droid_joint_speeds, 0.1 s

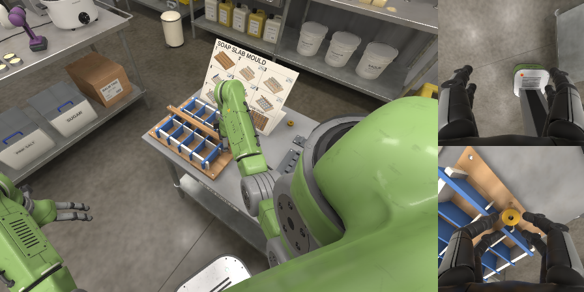R joints 19 -13 69 51 129 136 -48, 482 -333 93, 0 0 -100, -93 36 0, 39, tips 18 -28 147, 18 27 146, -18 27 146, -18 -27 146. L joints 10 -17 72 59 118 150 -162, 477 268 128, 0 0 -100, 0 -100 0, 126, tips 18 74 147, 18 -74 147, -18 -74 147, -18 74 147. Torso joints 743. Base. Head -33 55. Camera 93 -40 770, 48 -31 -82, -55 -84 0

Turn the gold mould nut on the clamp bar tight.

[0.03, -0.28, 0.37, -0.19, 0.13, -0.19, -1.91, 0.69, 0.000, 0.000, 0.000, 0.000, 0.000, 0.000, 0.000, 0.000, 0.000, 0.000, 0.000, 0.000, 0.00, 0.00, 0.00, 0.00, 0.00, 0.00, 0.00, 0.00, 0.000, 0.000, 0.000, 0.000, 0.000, 0.000, 0.000, 0.000, 0.000, 0.000, 0.000, 0.000, 0.000, 0.000, 0.000, 0.00, 0.00, 0.00]
